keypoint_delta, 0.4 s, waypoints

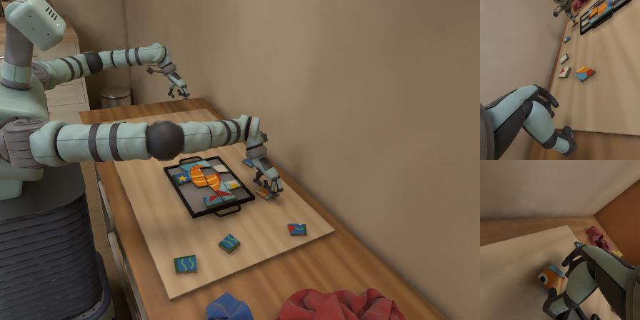R 140 599 766, -1 100 0, 68 0 -73, 30, tips 13 10 91, 13 68 92, 5 36 62. L -215 551 1303, 0 100 -1, -93 0 37, 27, tips 13 -12 91, 13 -66 92, 6 -37 62. Base. Camera 627, 5 54 84, 100 -10 0

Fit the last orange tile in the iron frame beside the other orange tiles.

R499508501499501503505501497t500501500i500499500m500500500 L500500500496500502504500499t499500500i500500500m500500500 B500500500
